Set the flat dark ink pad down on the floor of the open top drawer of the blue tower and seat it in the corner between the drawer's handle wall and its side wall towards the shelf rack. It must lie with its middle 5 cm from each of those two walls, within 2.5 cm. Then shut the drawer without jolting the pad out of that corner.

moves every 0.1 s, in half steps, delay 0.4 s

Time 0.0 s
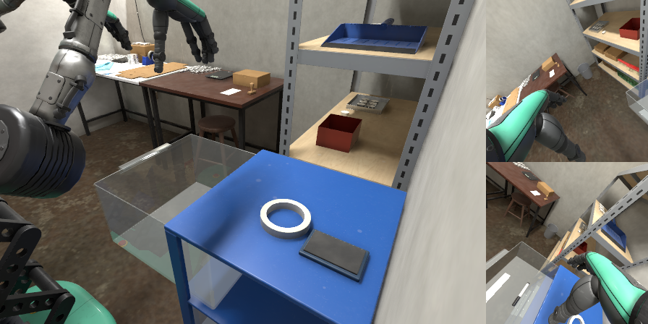C531 R467528394500600500556500583096t515488623i521606624m504606625r487607622l472604602e434540319 L397533476499600500445500417096t515512623i521394624m504394625r487393622l472396602e305513477

hold
Rm500498500
Ri498500500m500481499r500489501l500498501
Ri496500500m500456485r500458494l502476507
Ri495500500m502445462r502437467l506446496
Rm502459456r503449447l507439468
Ri498500500m502482469r502477457l505461455
Rl501488464
Rm500499494r500500496l500500486
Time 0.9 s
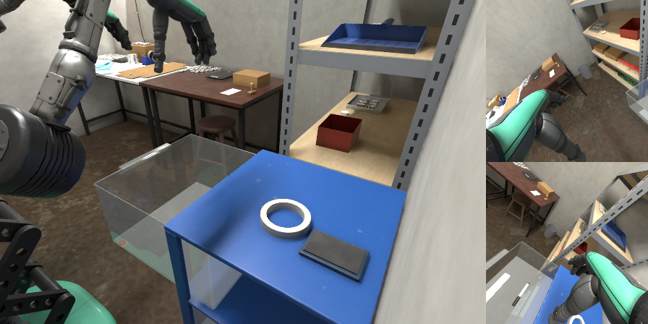C531 R467528394500600500556500583086t515488623i518605624m504572617r487577620l473589608e434540319 L397533476499600500445500417096t515512623i521394624m504394625r487393622l472396602e305513477

Rm500500495r500500498l501500496
R499492498r500500498l501500498 L499492498e504514499
R499476498r500500498e500482503 L499474498e517526492
R498458497502500499500r500500498e498466504 L499460498e525524484
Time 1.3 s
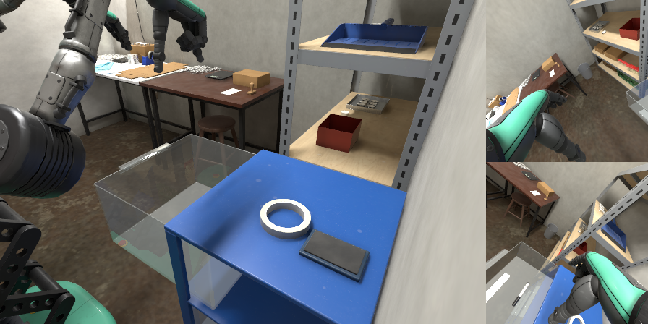C531 R467528394500600500556500583071t515488623i516605624m506543579r490540571l478538564e434540319 L397533476499600500445500417096t515512623i521394624m504394625r487393622l472396602e305513477

R499454498r500500498l500501499e496458501 L499454498e526516478
R500462500500500500500e497460500 L499464498e524516475
R501476502r500500498l500501499e498472501 L498480501e525526477
R502494503e500490503 L501498504e521532482
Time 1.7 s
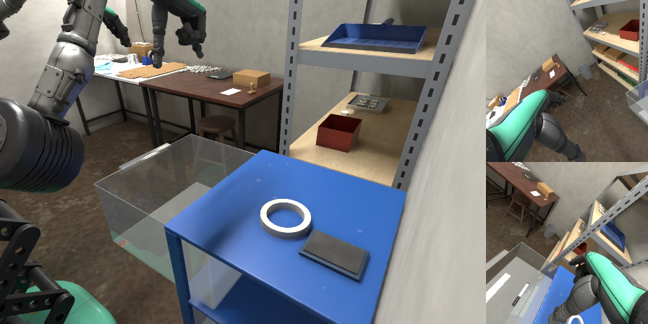C531 R467524394500600501556500583072t515488623i516605624m506544574r490540569l479538561e434538319 L397530476500600500445500417096t515512623i521394624m504394625r487393622l472396602e307516476

Re500502503 Le513522490
hold
hold
hold
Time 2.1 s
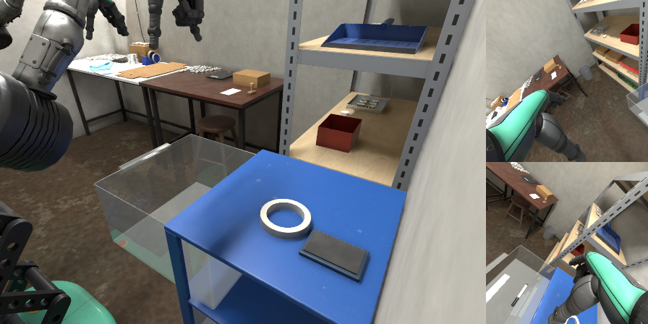C531 R466517394500600501556499583072t515488623i516605624m506544574r490540567l479539560e434530320 L396523475500600500445499417096t515512623i521394624m504394625r487393622l472396602e312520471

R514512485498500497500t500504501i500496501
R531528472496500495500t500505501
R547544460495500494500i500496501
R557552450496500491500t500505501i500496501
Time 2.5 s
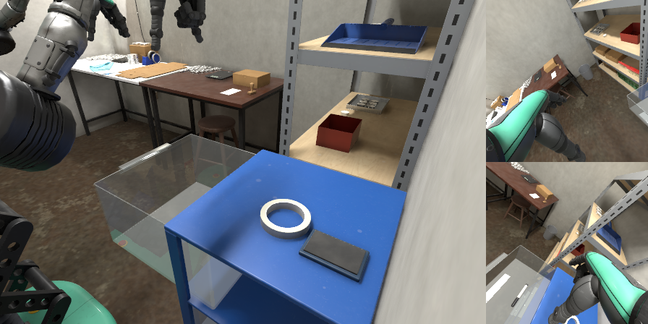C531 R467518395500600501556500583072t515488623i516605624m506544574r490540566l479539560e434530320 L397524476499600500445499417096t515512623i521394624m504394625r487393622l472396602e313523470

R561558445494500489500t500509502i500490502m500500499r500501499l500500499
R564558442492500489500t500503500i500497500m501500500r500501500l501500500
R565558444492500489500t500506501i500494501l500500499
R567558443492500489500t500513501i500487501m500500497r500500497l500500498
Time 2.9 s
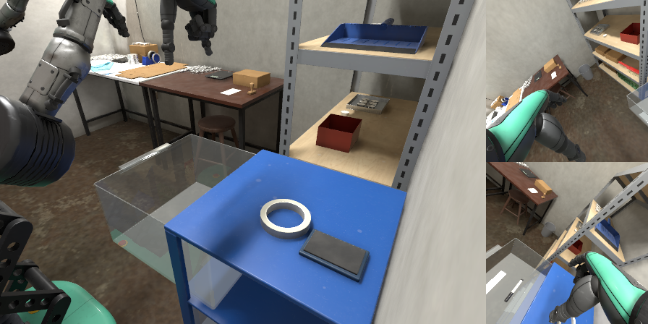C531 R474525388503600498556499583065t515493624i516601625m506544574r490540566l479539560e432537320 L397524476499600500445500417096t515512623i521394624m504394625r487393622l472396602e313522470

R567560443493500488500t500498499i500502499m499500500r500499500l500500501
R567560443493500488500r500500501l500500501
R564560442493500488500m500500502
R564560442492500489500
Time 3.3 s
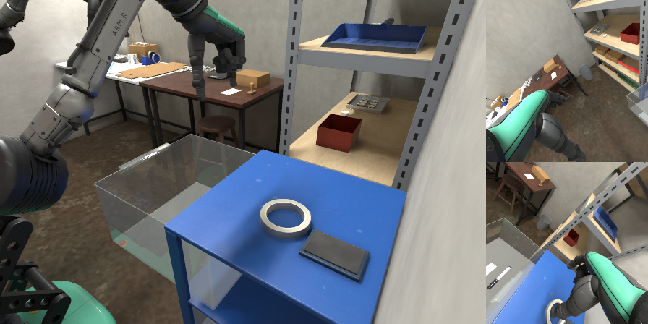C531 R488537376510599494556499583054t515500625i516593626m507544574r490540566l479539559e427546318 L397523476500600500445500417096t515512623i521394624m504394625r487393622l472396602e313522470

R567560443493500490500
R567560443494500489500
R567560443493500488500
R567560443493500488500
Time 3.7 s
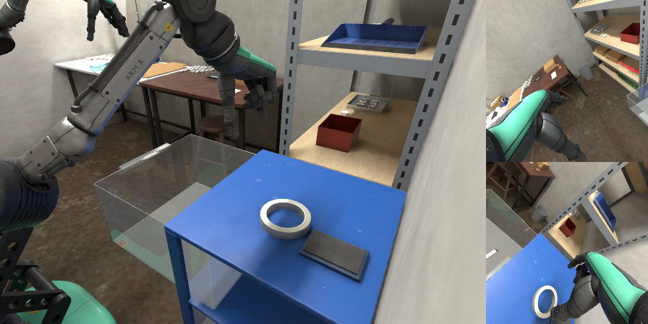C531 R502550363518598489556499583058t515497624i516596625m506544574r490540566l478539560e423552317 L397523476500600500445500417096t515512623i521394624m504394625r487393622l472396602e313522470

R567558443493500488500
R565558444493500488500
R564556445493500488500
R561552447494500489500
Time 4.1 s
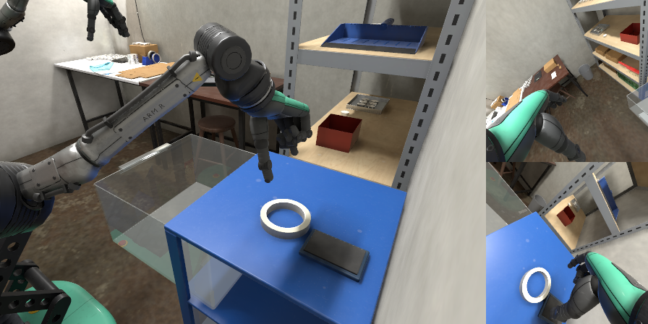C531 R516564351524596485556499583058t515497624i516597625m506544574r490540566l478539560e422553316 L397523476500600500445500417096t515512623i521394624m504394625r487393622l472396602e313522470

R551542455496500491500
R539532466496500491500
R522516483
R509502496
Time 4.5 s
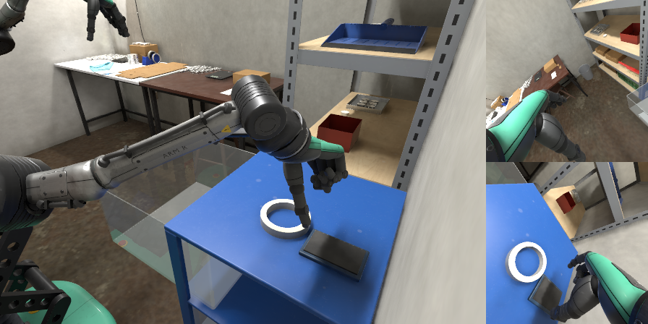C531 R530576339531593481555499583059t515497624i516597625m506544574r490540566l478539560e423551317 L397523476500600500445500417096t515512623i521394624m504394625r487393622l472396602e313522470

hold
hold
hold
R500518500
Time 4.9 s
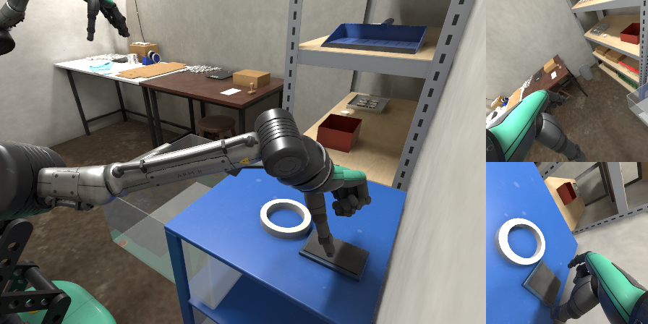C531 R537582333535592479555498583059t515497624i516597625m506544574r490540566l478539560e426548319 L397523476499600500445500417096t515512623i521394624m504394625r487393622l472396602e313522470

R500536503
R500546503501502502500
R500544503
R501540502
R501530502
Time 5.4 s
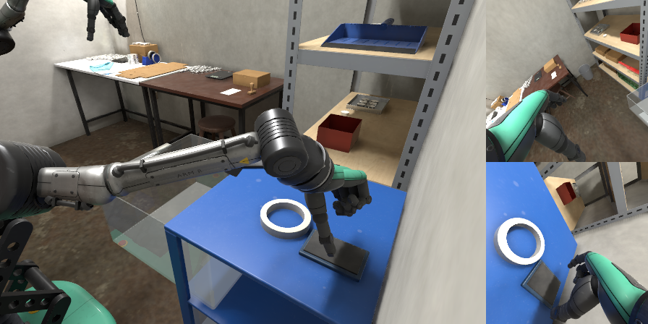C531 R537584333535591479555498583059t515497624i516597625m506544574r490540566l478539560e426548319 L397523476499600500445500417096t515512623i521394624m504394625r487393622l472396602e313522470

R500522500
R497518500
hold
hold
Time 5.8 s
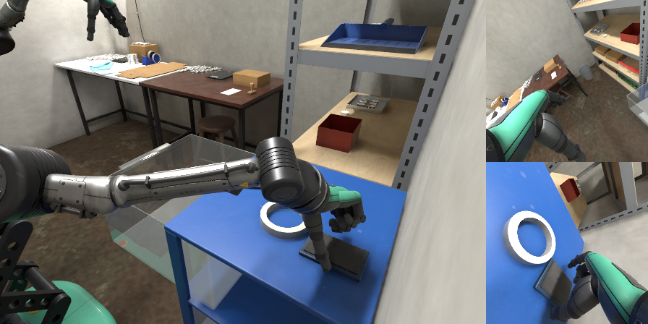C531 R537593334534592479556498583059t515497624i516597625m506544574r490540566l478539560e426551321 L397523476499600500445500417096t515512623i521394624m504394625r487393622l472396602e313522470

R502508499t502501501
Rt503501501
Ri499500501
Rt503504500i500495500
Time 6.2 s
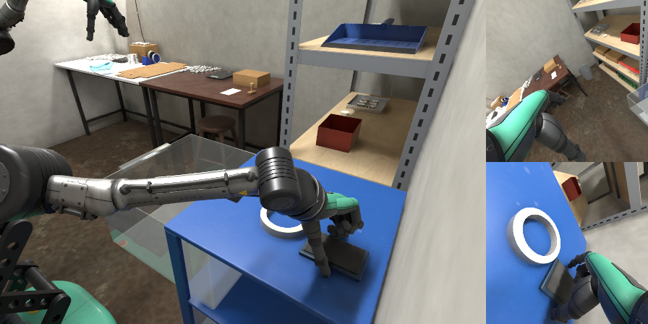C531 R536596334534592479556498583059t513496624i516597625m506544574r490540566l478539560e426551322 L396523476500600500445500417096t515512623i521394624m504394625r487393622l472396602e313522470

R500504497t502509500i500489500
R500502497t502512500i500489500
Rt501514500i500488500
Rt502512500i500494500
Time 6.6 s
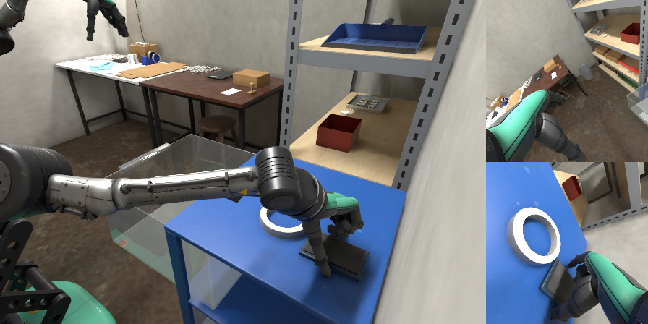C531 R536596334534592479556499583059t513496624i515597625m506544574r490540566l478539560e426551322 L396523476500600500445500417096t515512623i521394624m504394625r487393622l472396602e313522470

Rt502502500i500499500
Rt503507501i501494500m500500499r500500499l501500499
Rt503511501i501489500m500500497r500500497l501500497
Rt503515501i501486500
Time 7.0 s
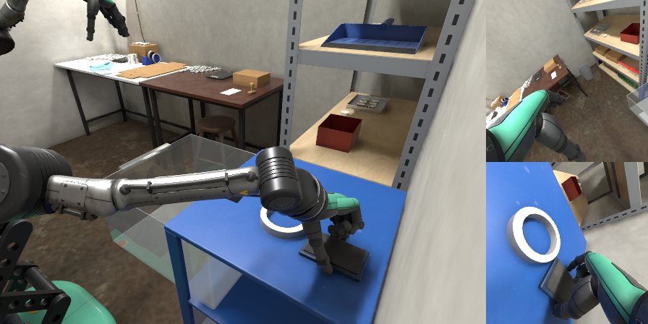C531 R537596334534592479556498583046t513504624i515587625m506544574r490540566l478539560e426551322 L397523476500600500445500417096t515512623i521394624m504394625r487393622l472396602e313522470

R500500500t503515500m500500497r500500497l501500497
R500488500m500500497r500500497l501500498
R500470500i501487499m500500497l501500498
R500446503m500500497r500500497l500500498
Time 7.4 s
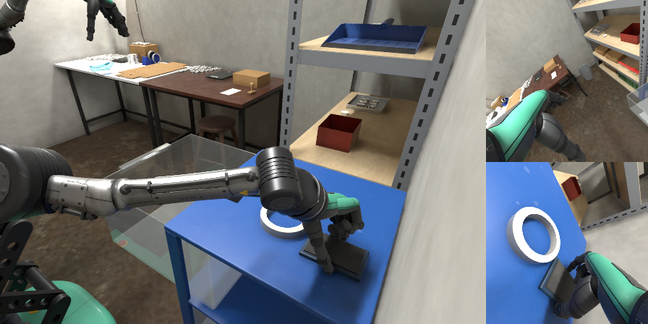C531 R537596334534592479556498583045t513505624i515585625m506544572r490540564l479539558e426551322 L397523476500600500445500417096t515512623i521394624m504394625r487393622l472396602e313522470

R491434512500496500500
R469448538500484500500t499514499m500500497r500501497l500500498
R447472567500472500500
R435492583501466502500m500500497r500501498l500501498
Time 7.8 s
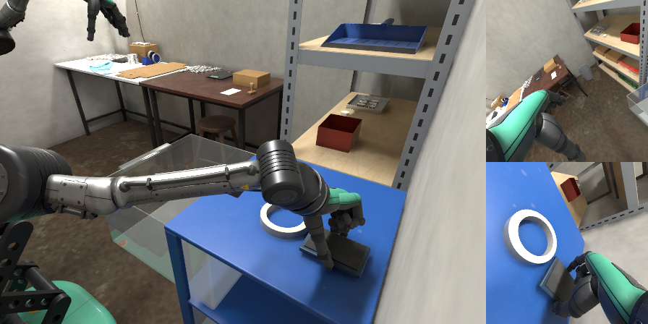C531 R537592334534592479556498583044t515505625i515585625m506544568r490540561l479539555e426551321 L397524476499600500445499417096t515512623i521394624m504394625r487393622l472396602e313522470

R431498589501464502500
R430502590501462502500
R430500590501462502500m500501499r499501499l500501499
R430500587501462502500
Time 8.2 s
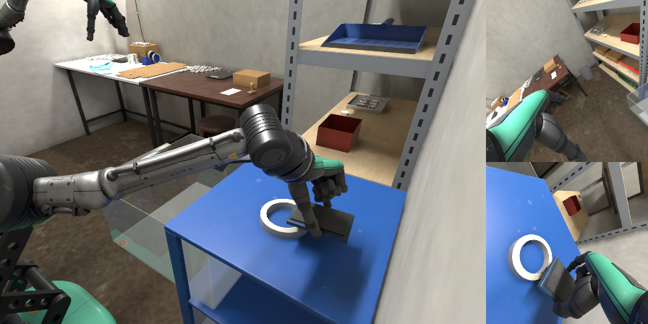C531 R529583343537591484544498590044t514505624i515585625m506544565r490541558l479540553e423553318 L397523476499600500445500417096t515512623i521394624m504394625r487393622l472396602e313522470

R430502587501462502500
R431502589501464502500t501514500r500501499l500501499
R431502589500464500500
R431500589500462500500
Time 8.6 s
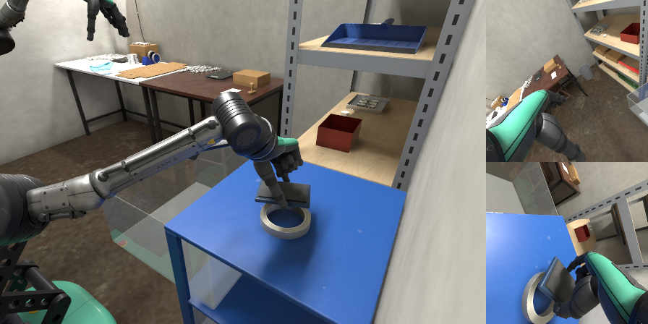C531 R515582362540591494519498598044t514506624i515585625m506544563r490541557l478541552e418559318 L397523476499600500445499417096t515512623i521394624m504394625r487393622l472396602e313522470

R431500589501462502500
R431500589501462502500
R431500589501464502500
R433500587501464502500
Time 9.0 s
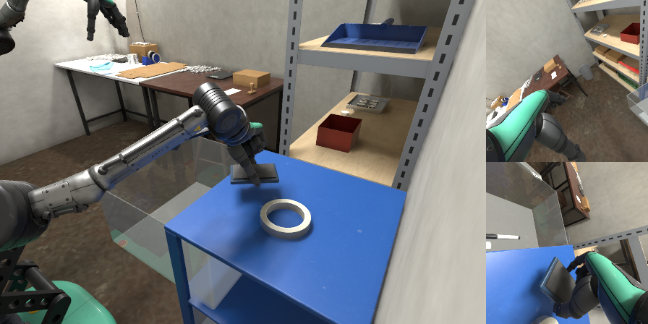C531 R501583381541591504493499600044t514505624i515585625m506545563r490542556l478542551e416563319 L397523476499600500445500417096t515512623i521394624m504394625r487393622l472396602e313522470

R433502587501464502500
R434510586500462500500
R435520583500462500500
R438538578501464502500
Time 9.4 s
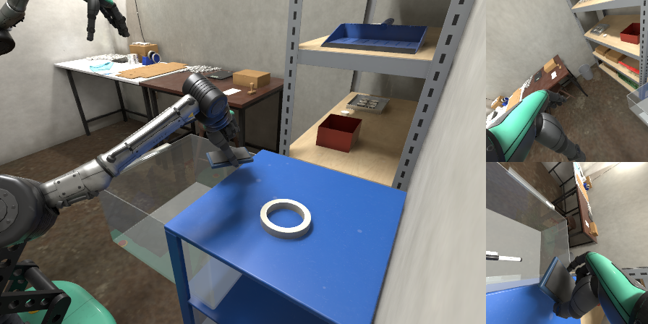C531 R487583400538591515467499595044t514505624i515585625m506545563r490542556l478542551e417564323 L397523476499600500445500417096t515512623i521394624m504394625r487393622l472396602e313522470

R445556571501464502500
R453572560503466500500
R461584551502470499500
R467594542500474500500
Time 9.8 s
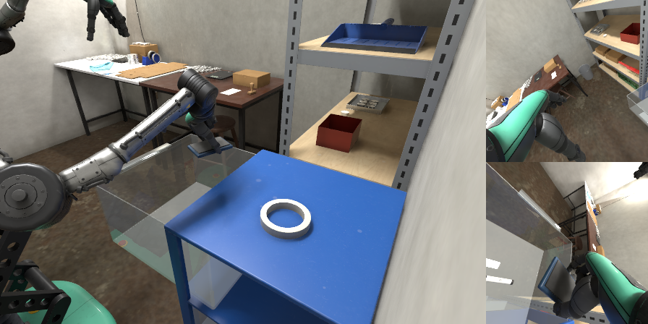C531 R473586418533591524443499582044t514505624i515585625m506545563r490542556l478542551e419565331 L397523476499600500445500417096t515512623i521394624m504394625r487393622l472396602e313522470

R470598537500478500500
R475600531500482500500
R481602529502486499500
R487602522502492499500
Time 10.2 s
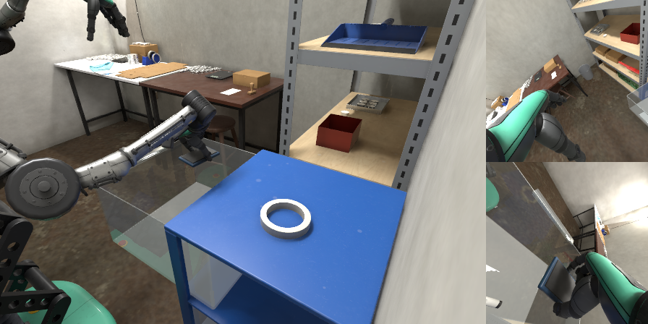C531 R464602431526591531425499567044t514505624i515585625m506545563r490542556l478542551e418568340 L397523476499600500445500417096t515512623i521394624m504394625r487393622l472396602e313522470

R490598517
R496580511
R496562505499500498500
R497534502
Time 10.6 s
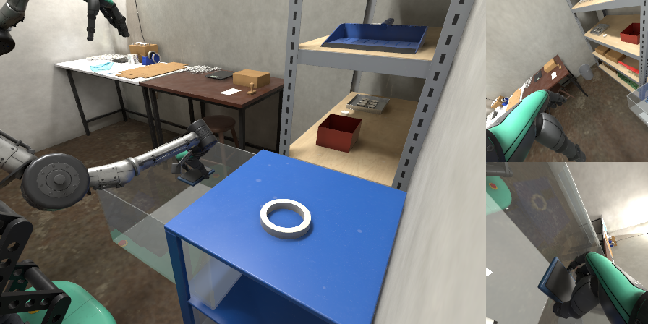C531 R459624438522591535418498557044t514505624i515585625m506545563r490542556l478542551e415570349 L397523476499600500445500417096t515512623i521394624m504394625r487393622l472396602e313522470

hold
hold
R502498499
hold
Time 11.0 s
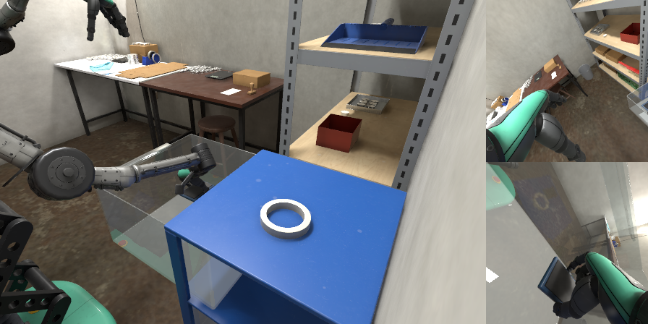C531 R457640440521591534417498556044t514505624i515585625m506545563r490542556l478542551e413571357 L397523476499600500445500417096t515512623i521394624m504394625r487393622l472396602e313522470

hold
R496508515
R493518528
R491524534500498500500
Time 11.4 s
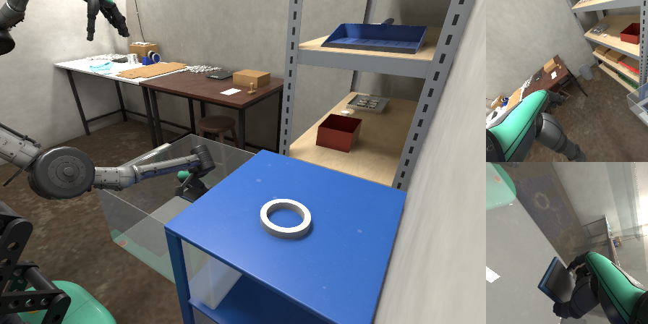C531 R458640441522591534417499556044t514505624i515585625m506545563r490542556l478542551e413571358 L397523476499600500445500417096t515512623i521394624m504394625r487393622l472396602e313522470

R491524532
R495520524
R498518511
R498516504
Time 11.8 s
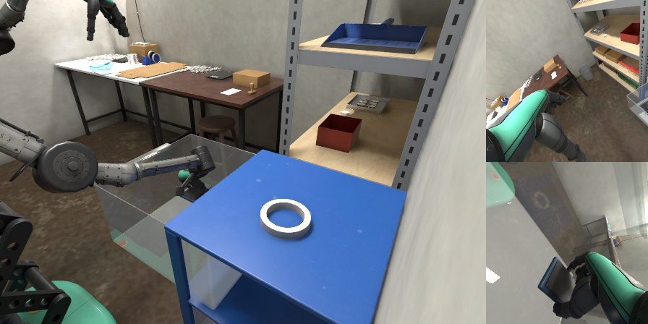C531 R457643444521591535417498556044t514505624i515585625m506545563r490542556l478542551e413571361 L397523476499600500445500417096t515512623i521394624m504394625r487393622l472396602e313522470

R498512501
R500506500
hold
hold
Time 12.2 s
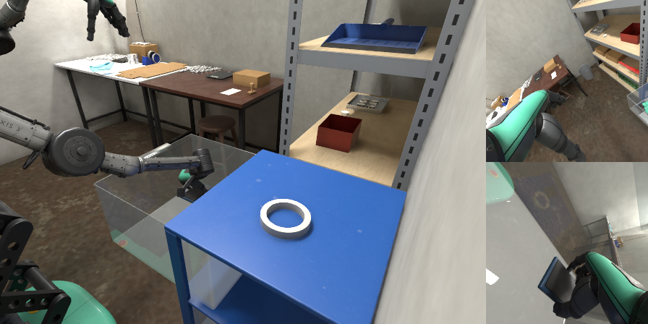C531 R455647449521591535417498555044t514505624i515585625m506545563r490542556l478542551e413567370 L397523476499600500445500417096t515512623i521394624m504394625r487393622l472396602e313522470

hold
R500502500t500507500i501493500
R500498500t500501500i500500501
Rt500499500i500501500
R500496500t500498500i500501500
Rt500498500i500501499
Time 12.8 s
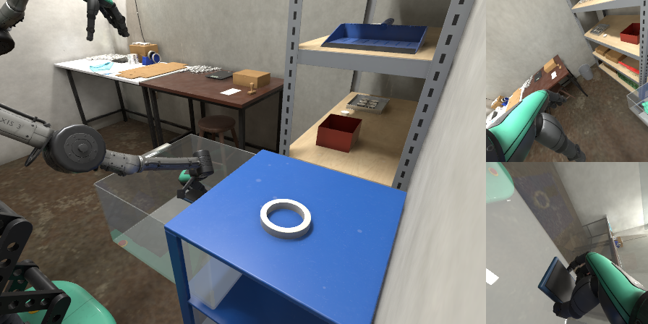C531 R455648449521591535417498555045t514505624i515585625m506545563r490542556l478542551e413566372 L397523476500600500445500417096t515512623i521394624m504394625r487393622l472396602e313522470

Rt500497500i500502500
Rt501495500i500507500m500499504r500500503l501498503
Rt501497500i500506500m500499507r500499504l500499503
Rm500498507r500498507l501498506
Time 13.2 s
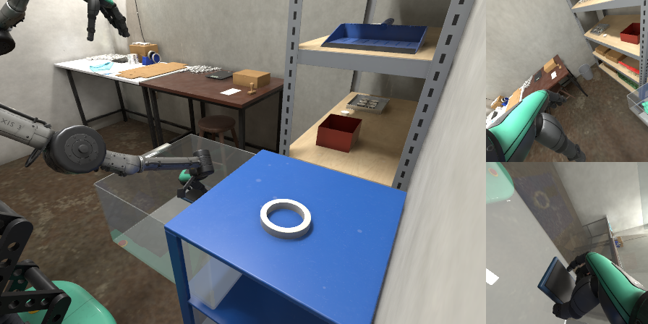C531 R456648449521591535417498555048t514503624i515587625m506545563r490542556l478542551e413566372 L397523476499600500445499417096t515512623i521394624m504394625r487393622l472396602e313522470

R499496498m500500506l500499503
R499480498m500500504r500500504
R502462496m500501503r500500502l500500502
R503444490498500497500r500500502
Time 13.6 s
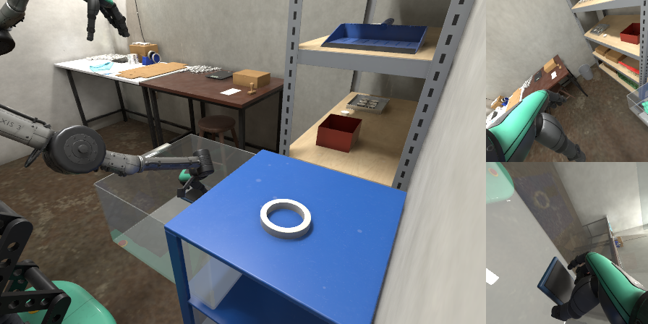C531 R456648449521591535417498555054t514499624i515594625m506544568r490542559l478541553e413566372 L397523476499600500445500417096t515512623i521394624m504394625r487393622l472396602e313522470

R502430483495500494500r500500502
R502414476494500489500l501500502
R504404472493500488500r500500501
R504400472492500489500
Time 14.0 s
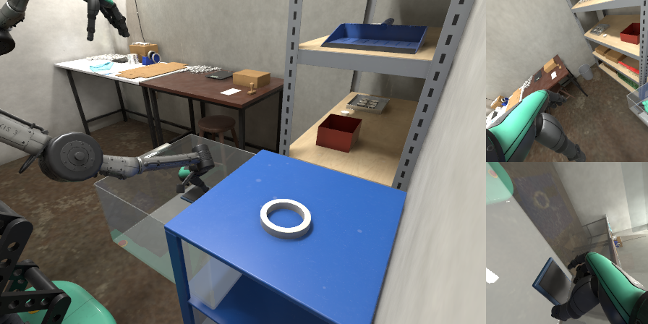C531 R456642448522591534417499555054t515500624i515594625m506544573r490541564l478540557e413568368 L397523476499600500445499417096t515512623i521394624m504394625r487393622l472396602e313522470

R503400473490498487500
R496398478489498486500
R487398482487500482500
R472400493485500476500
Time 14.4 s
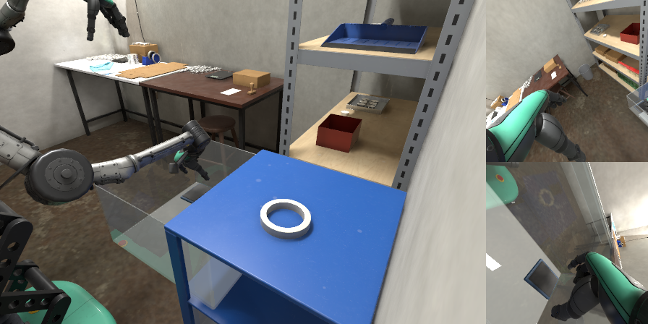C531 R457624443530591530417509555054t515500624i515594625m506544574r490541566l479540559e414571354 L397523476499600500445499417096t515512623i521394624m504394625r487393622l472396602e313522470

R460406503483500473500
R450414513481500472500
R442426519481500472500
R436442521480498470500
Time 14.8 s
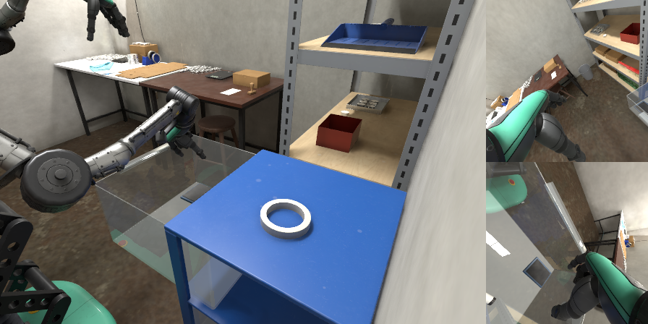C531 R456603438541588522419524554054t515500624i515594625m506544574r490541566l479540559e418568346 L397523476499600500445499417096t515512623i521394624m504394625r487393622l472396602e313522470

R433460517479498471500
R428480514480500470500
R423498510480500470500
R418516506480500470500
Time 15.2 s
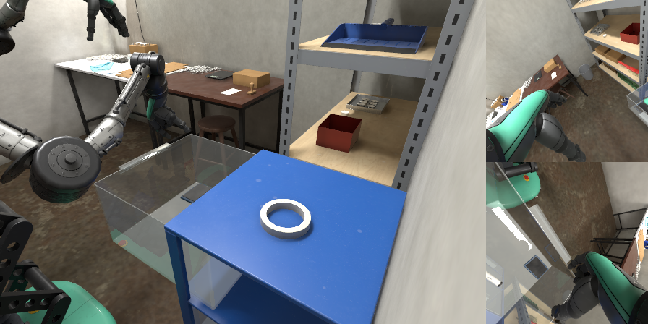C531 R446585440559580511427547549054t515500624i515594625m506544574r490541566l479540559e422564349 L397523476499600500445500417096t515512623i521394624m504394625r487393622l472396602e313522470

R421530504481500472500
R439550498485498476500
R462564493488498484500
R487562490493500490500
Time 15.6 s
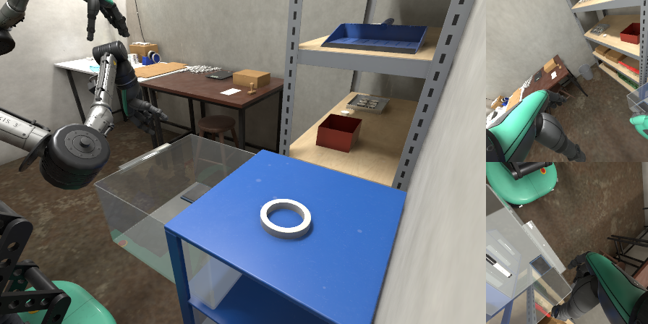C531 R431582442576565500440569540054t515500624i515594625m506544574r490541566l479540559e421563358 L397523476499600500445500417096t515512623i521394624m504394625r487393622l472396602e313522470

R504548489
R508526494
hold
R500500500
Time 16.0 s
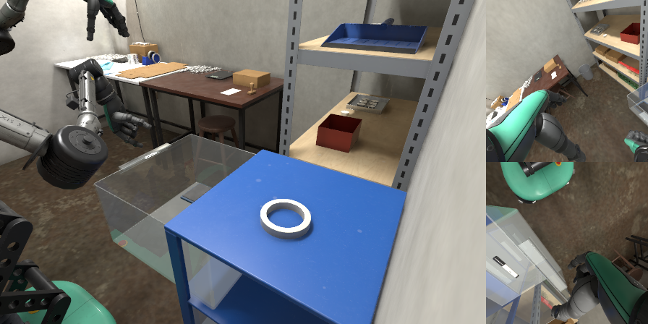C531 R421592442585553494452582532054t515500624i515594625m506544574r490541566l479540559e417566364 L397523476499600500445500417096t515512623i521394624m504394625r487393622l472396602e313522470

hold
R502500499
R511498492
R522498483
